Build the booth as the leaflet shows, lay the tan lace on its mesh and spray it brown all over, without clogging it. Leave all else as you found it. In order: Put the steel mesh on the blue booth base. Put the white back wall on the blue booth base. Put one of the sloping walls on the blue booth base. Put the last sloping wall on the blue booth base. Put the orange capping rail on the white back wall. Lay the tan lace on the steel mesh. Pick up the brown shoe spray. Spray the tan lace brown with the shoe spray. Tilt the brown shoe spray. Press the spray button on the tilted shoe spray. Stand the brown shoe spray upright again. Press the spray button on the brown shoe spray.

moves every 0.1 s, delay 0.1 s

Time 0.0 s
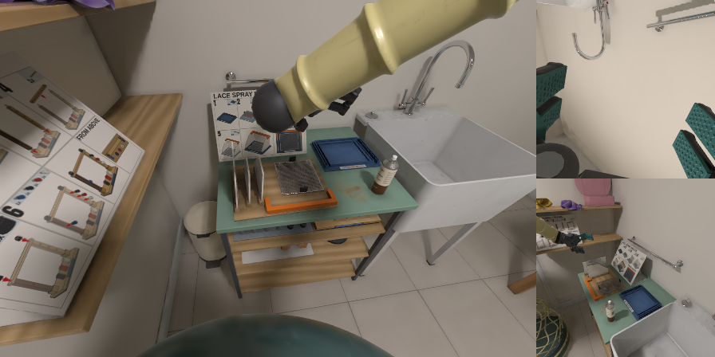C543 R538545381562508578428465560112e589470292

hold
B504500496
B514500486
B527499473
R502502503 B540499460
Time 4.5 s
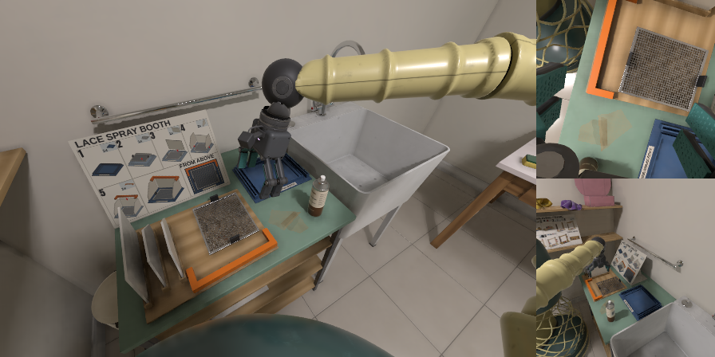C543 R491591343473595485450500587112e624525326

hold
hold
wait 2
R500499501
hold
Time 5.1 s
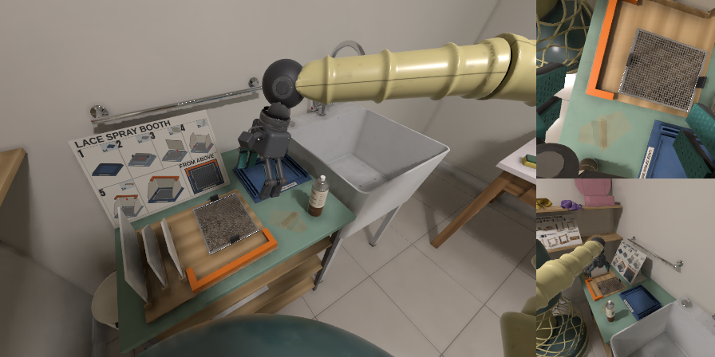C543 R491592343473595485450500587112e624525326

hold
R499500500
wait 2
R496511498500500500460
R491523496500500500460
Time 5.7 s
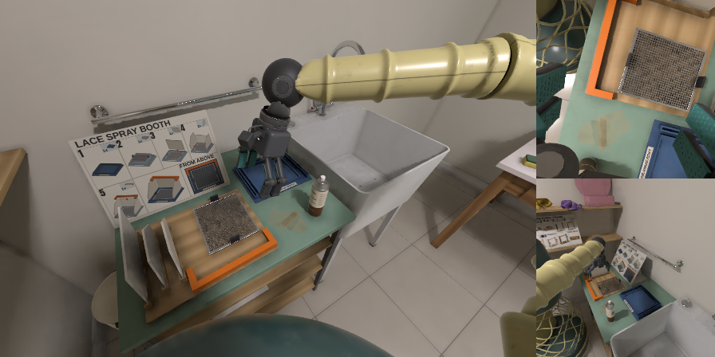C543 R491591343473595485450500587112e624525326

R487531495500500500460e489510513
R487533494500500500460e488512514
R487535493500500500460e487512514
R487534494500500500473e487510513
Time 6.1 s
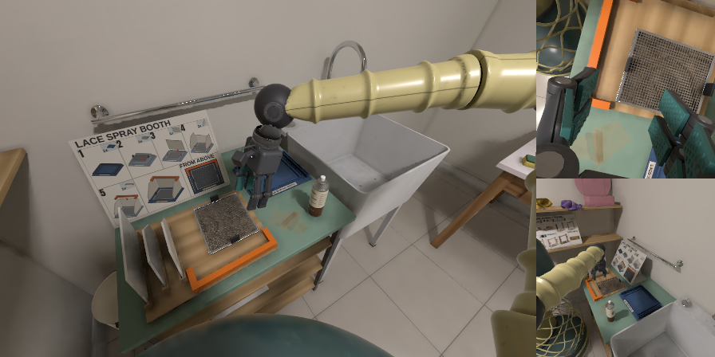C543 R486604341473595484450500587057e619529331

R486534494e485511514
R486534494e485511514
R487534494e484513514
R487533494e484512513
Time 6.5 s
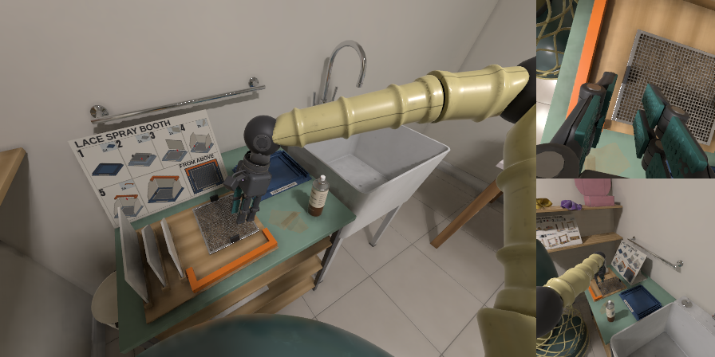C543 R480619339474595484450501587030e612534337

R489529495e485510511
R491522496e489510509
R495512497e494505505
hold
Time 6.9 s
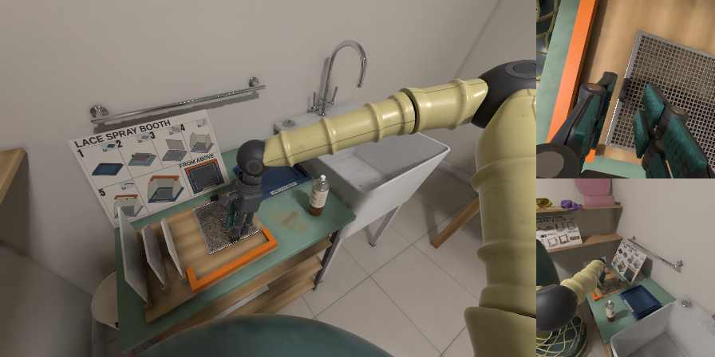C543 R476632336474595484450501587030e605539342

hold
hold
R497509499
R495517497
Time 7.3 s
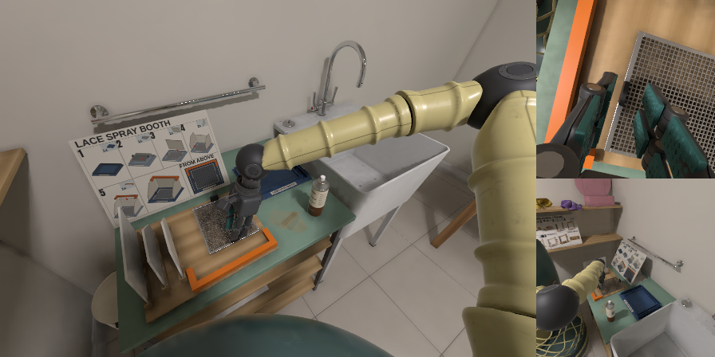C543 R475633336473595484450500587030e604539343

R494520497
R495518497
R497510498e497508504
Re501504501
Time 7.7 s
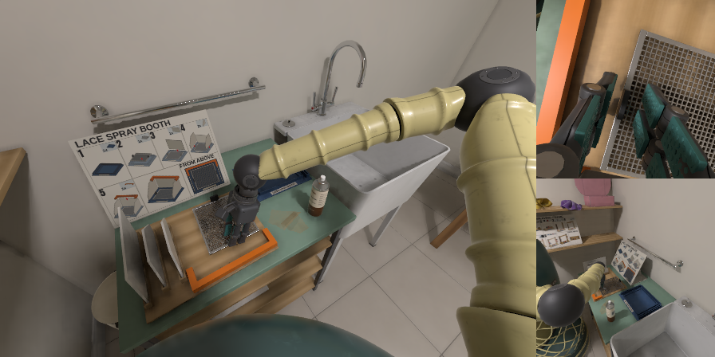C543 R473641335474595484450500587030e600542345

hold
R500500500500500500470
hold
hold
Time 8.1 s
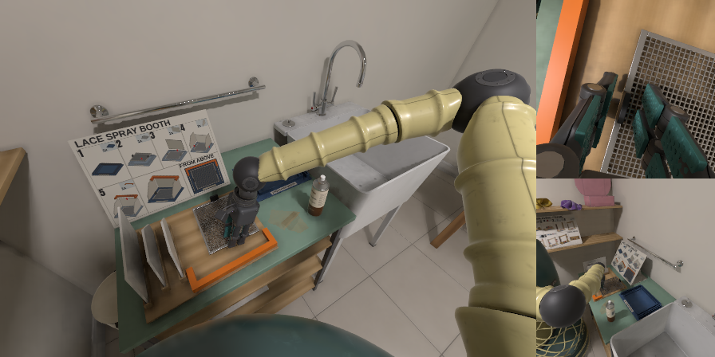C543 R473641335473595484450500587023e600543346

hold
hold
hold
R500484503500504500500
R502467508500508499500e507478490
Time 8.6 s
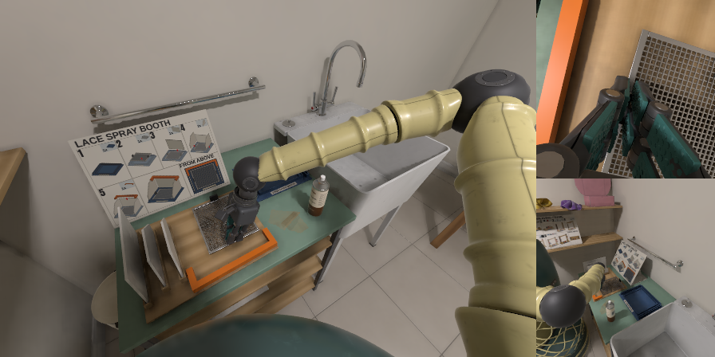C543 R473642335474595484450500587006e600543346

R505457519501517497500e509470486
R508457530501526496500
R507464541501530497500
R506472549501531497500e499472487
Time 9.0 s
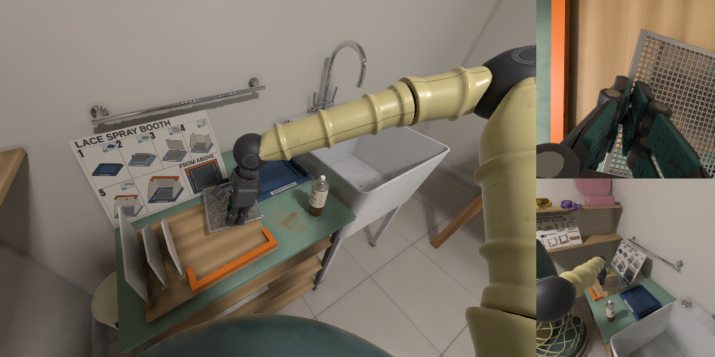C543 R475626343475596490474503597006e603531340

R506479555501532498500e496480491
R505484558502532499500e493482494
R505489558503532500500e489483496
R504494557503532501500e486486498
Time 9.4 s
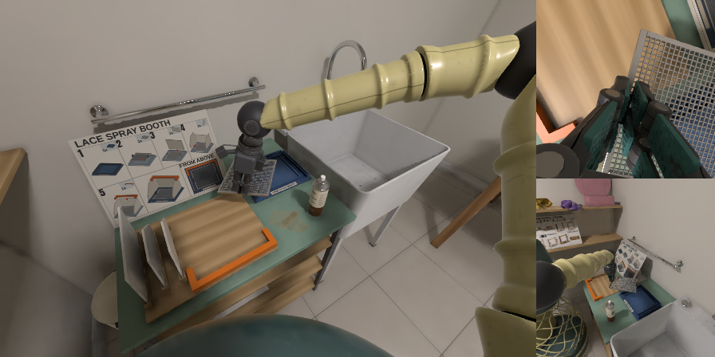C543 R478616366477597502523504597006e602521336

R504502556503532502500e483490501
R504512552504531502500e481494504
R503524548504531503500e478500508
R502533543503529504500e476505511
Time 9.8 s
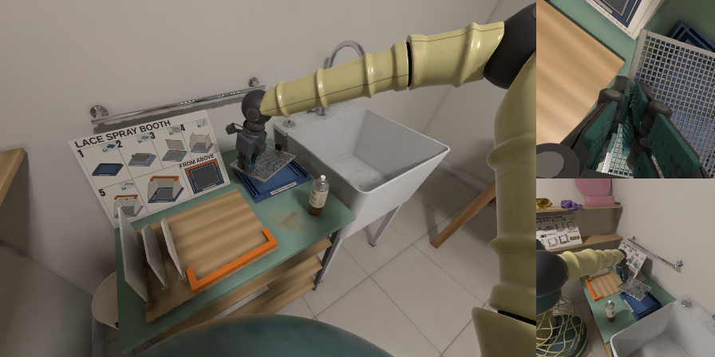C543 R480617390479597515566503575006e595518337

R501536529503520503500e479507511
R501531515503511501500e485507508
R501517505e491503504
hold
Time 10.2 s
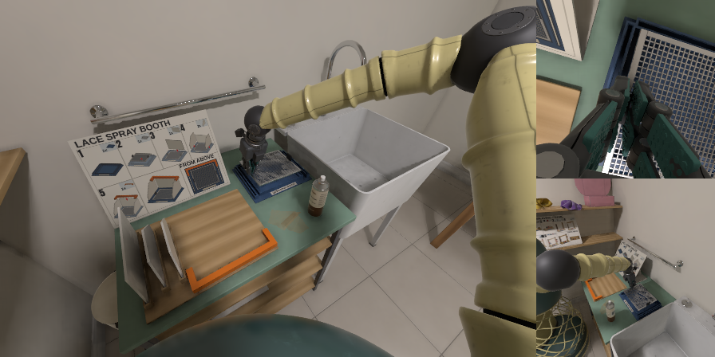C543 R480632404480595524586505551006e588521341

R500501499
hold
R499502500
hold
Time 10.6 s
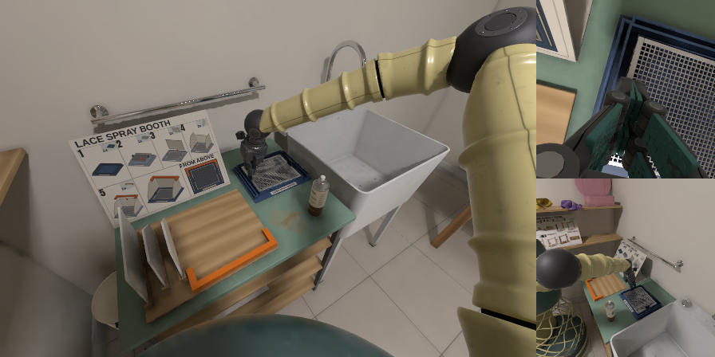C543 R481633404481595525586504550000e587521342

hold
R500500500500500500522
hold
hold
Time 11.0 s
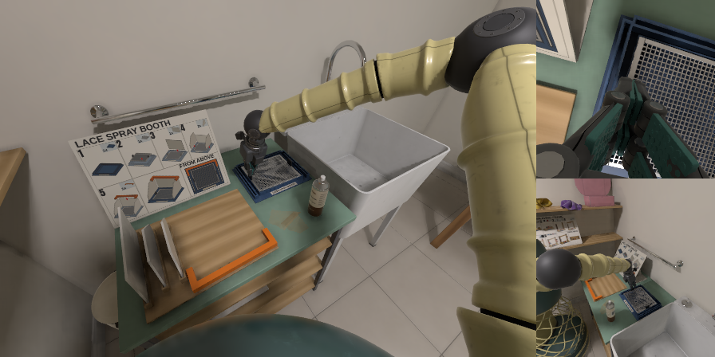C543 R480633404481595525586504550003e586521342

hold
hold
R500504499
R500509499
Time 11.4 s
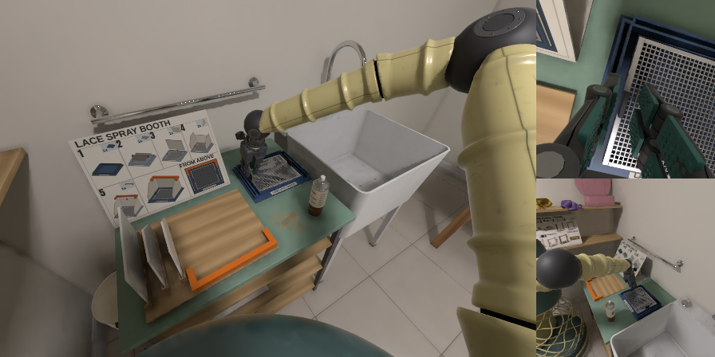C543 R480634404481595525586504550022e586521342

R500512499
R501512500
R501508500
R500503500
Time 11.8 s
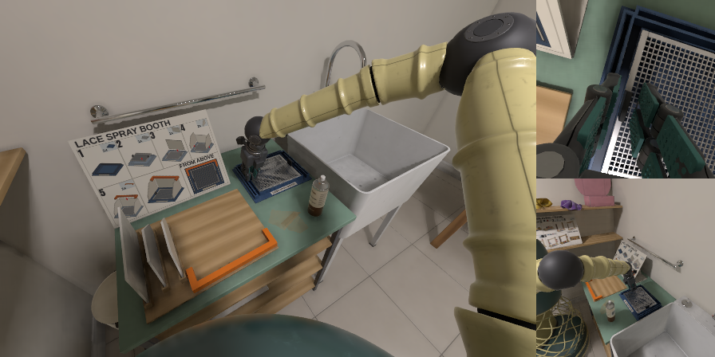C543 R481639404481595525586504550022e585523343

hold
R500500500501500499478
R500500500
R499499499500500500500
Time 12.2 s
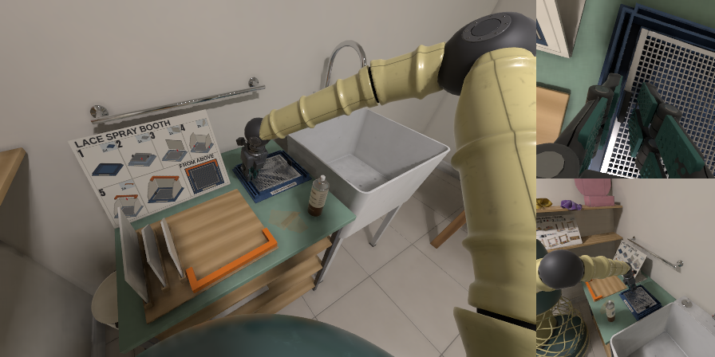C543 R481639404482595525586503550012e584523343

hold
hold
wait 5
R501498500500501500500
R502497501
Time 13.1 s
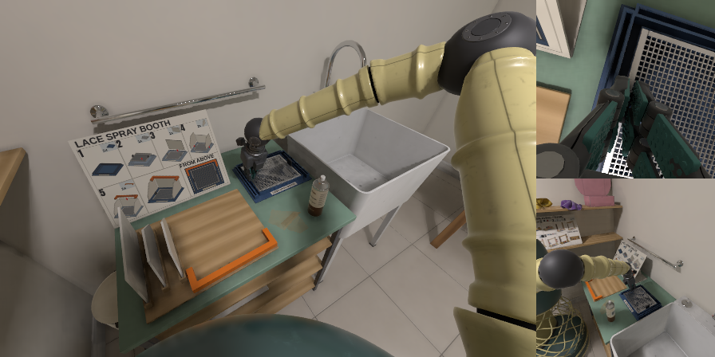C543 R480639404481595525586504550006e584523343

R502499501
R502501501500500499500
R500505500501500498500e495501502
R499507499502500497500e491500502
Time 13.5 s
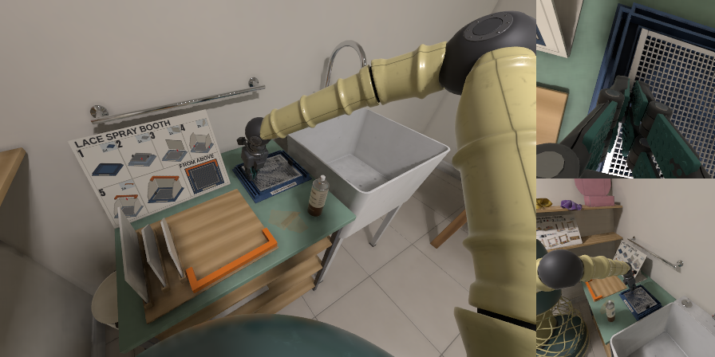C543 R481639404482595525587503550006e585522343

R499505499
hold
hold
hold
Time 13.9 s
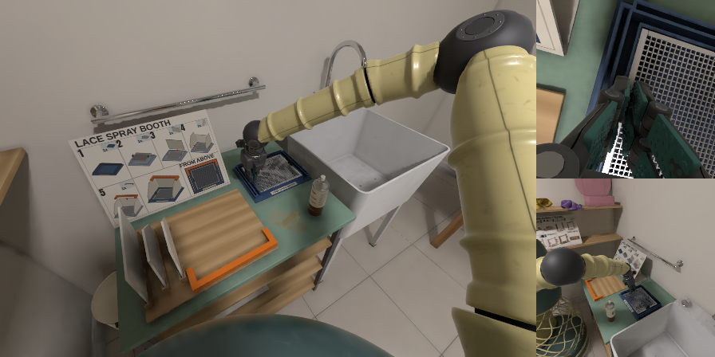C543 R481641404485595527587500550006e582522343

hold
R500500500500500499512
hold
hold
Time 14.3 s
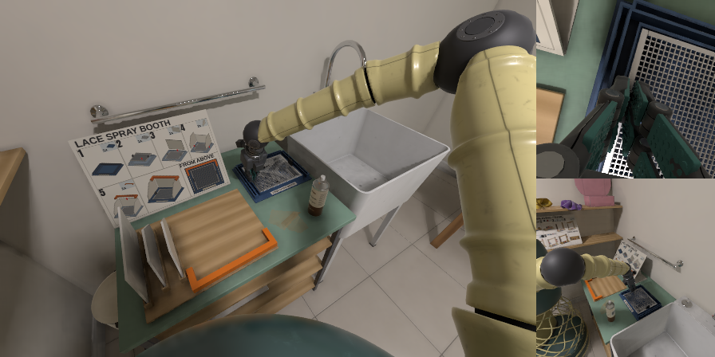C543 R481641404484595527587500550006e582522343

hold
hold
hold
hold
R502485495
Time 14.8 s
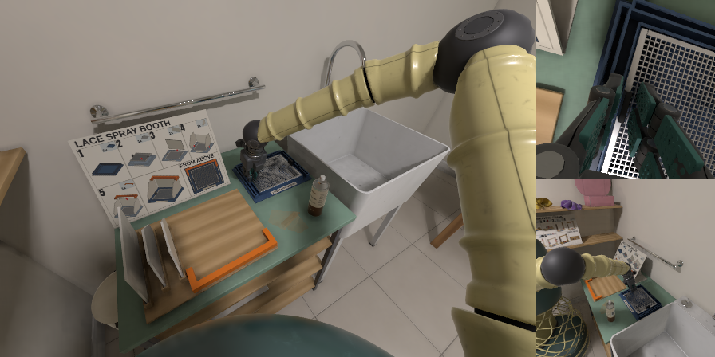C543 R481641404485595527587499550018e582522343

R502469488e511481488
R495460475e509475484
R486461465500500500508e501471483
R479465459499500500500e493470483
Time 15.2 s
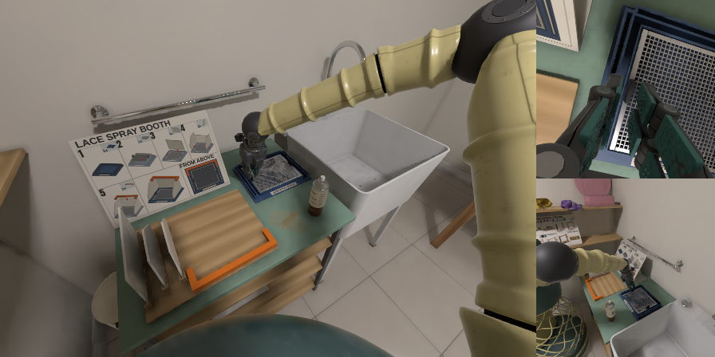C543 R481630399485595527587500550018e585515339

R474470455e487472485
R471475453e483475487
R468478452e480477488
R467480452499500501500e477478488
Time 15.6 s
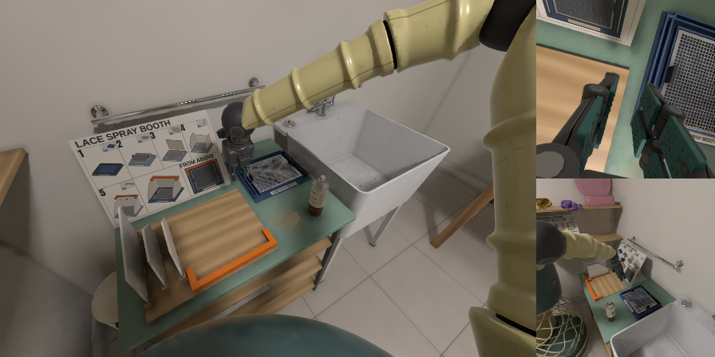C543 R470616380485595527587500550026e580502332

R467482453e475480488
R466483454499499500500e473481489
R465485453498499500500e471483489
R464485454e470484489
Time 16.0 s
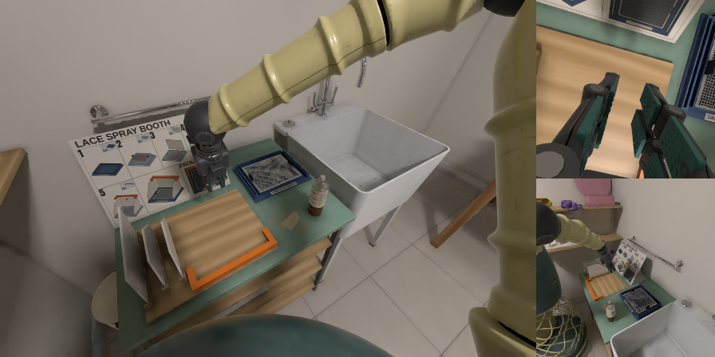C543 R456607359484595527587501550026e569493326

R464487453499499501500e469485488
R464487453e468486487
R464488454e467488487
R463489454499499501500e465489487
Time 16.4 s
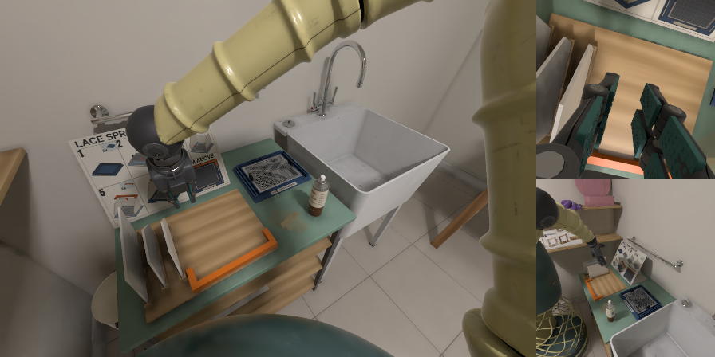C543 R440601338483595526586502551026e554485320

R462492455498499501500e464491487
R461498457498499501500e461495489
R462506461498499502500e459499491
R470516474e464504496
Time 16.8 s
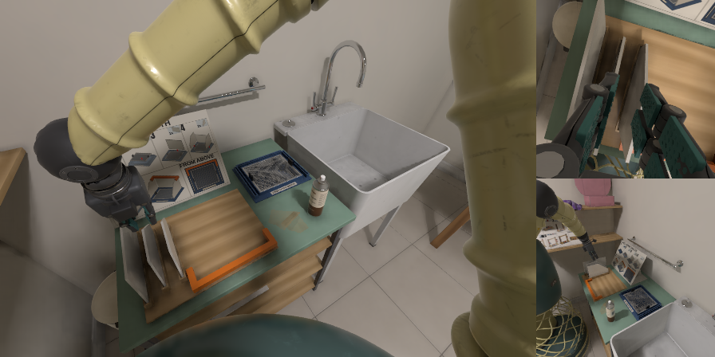C543 R424598318482595524586503551026e537481314

R480522488499499501500e472509502
R490516497
hold
R501500500
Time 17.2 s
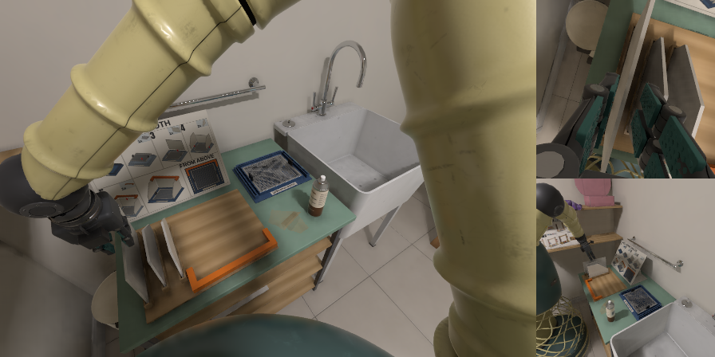C543 R414605311481596522585505552026e525483313

hold
hold
hold
hold
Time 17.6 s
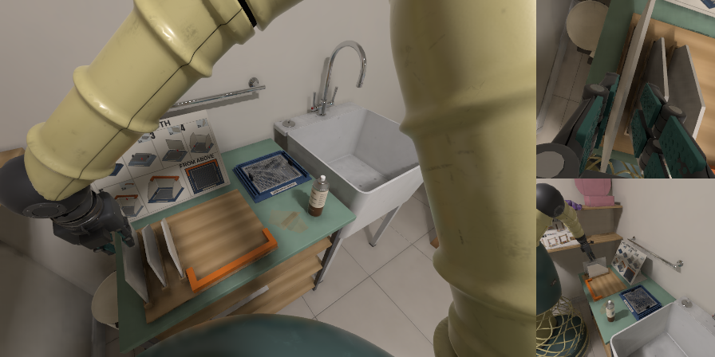C543 R414605311480595522585505552026e525483313

R500500500
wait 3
R498508502
R496516505
R495519505
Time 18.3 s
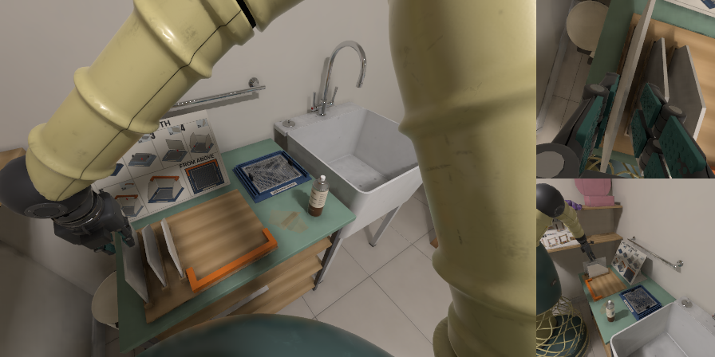C543 R414606311480595522585505552026e524484313

R496518504e489508504
R497517504e491510506
R497516504e494513511
R497509503e497510510
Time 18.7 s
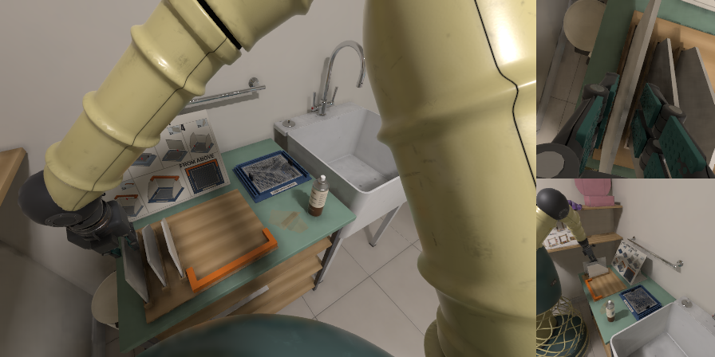C543 R412614313480596522585505552026e519487315

R499502501e500504504
hold
R500500499500500500474
hold
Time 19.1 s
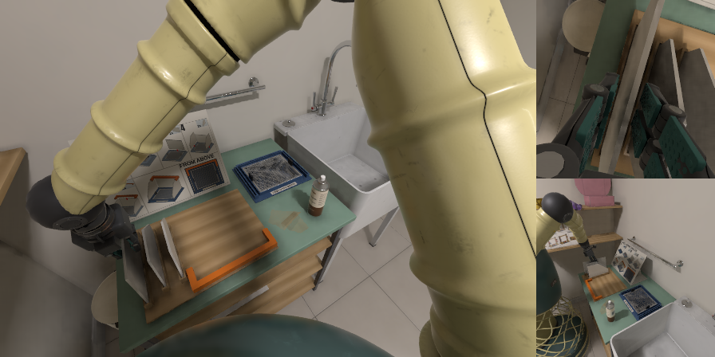C543 R412617314480595522585505552026e518490318

R500500500
hold
hold
hold
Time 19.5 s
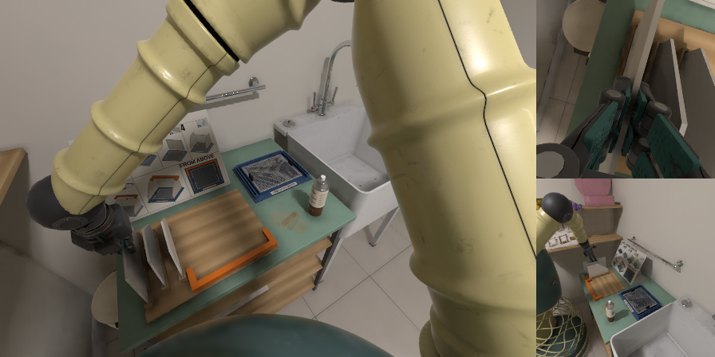C543 R412617314480596522585505552004e518490318

R500484500
R500466500e517490497
R500451499e524488497
R501443500e527487495
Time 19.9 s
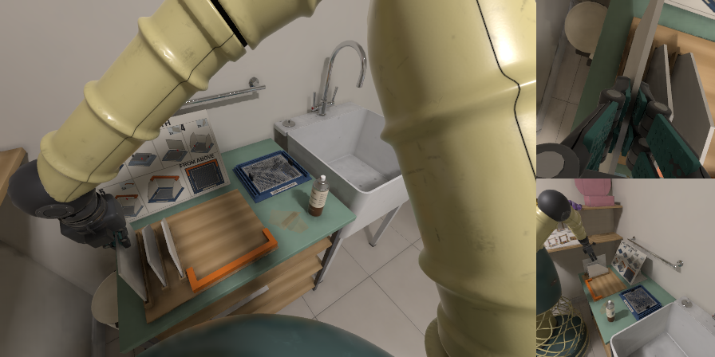C543 R412607314480595522585505552004e522488317

R502440502e528488495
R504441505500498500500e529491497
R511446515500494499500e534497504
R519453526499491499500e540504512
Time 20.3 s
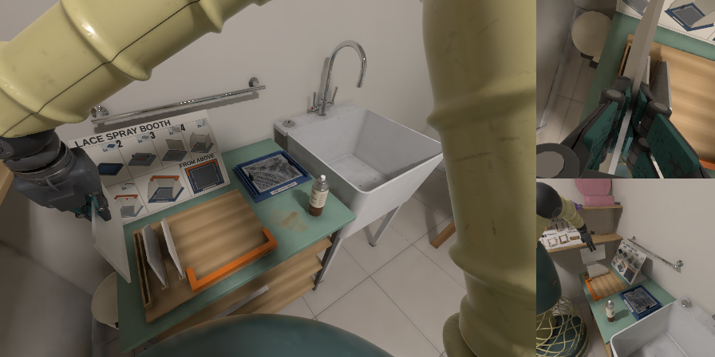C543 R413581316480595522584505555004e535483315

R527466537499488498500e545514520
R532478544499485498500e545521524
R534489547499484498500e545527525
R536496548500484498500e543530525
